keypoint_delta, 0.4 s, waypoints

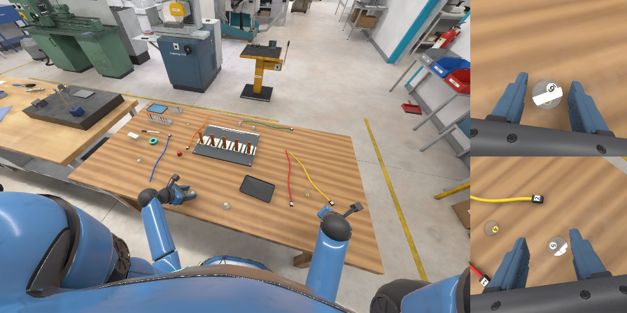R 400 658 211, 49 78 40, 64 0 -77, 52. L -229 743 356, 48 74 47, 70 0 -71, 52. Base. Head 8 52. Camera 766, 0 78 62, 100 0 0

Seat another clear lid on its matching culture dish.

R500500500 L498468499497500511491499505 B500500500
